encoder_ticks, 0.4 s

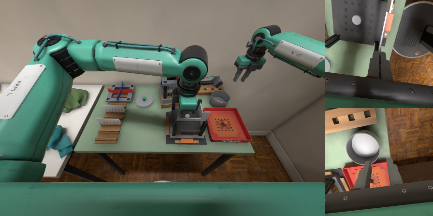R joints 98 55 -94 83 -86 92 -152, 657 -415 185, 1 0 -100, -1 -100 0, 30. L joints 98 8 -87 111 99 -91 12, 407 -79 207, 0 0 -100, -100 2 0, 1. Torso joints 569. Base. Head 0 50. Camera 132 -2 575, 64 0 -77, 0 -100 0
3157,2675,975,2989,1066,3093,321,30,3162,2143,1063,3309,3170,1009,2183,1,569,0,0,2048,2047,2618

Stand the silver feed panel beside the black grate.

3157,2675,975,2989,1066,3093,321,30,3156,2143,1060,3309,3163,1015,2183,0,569,0,0,2048,2048,2618
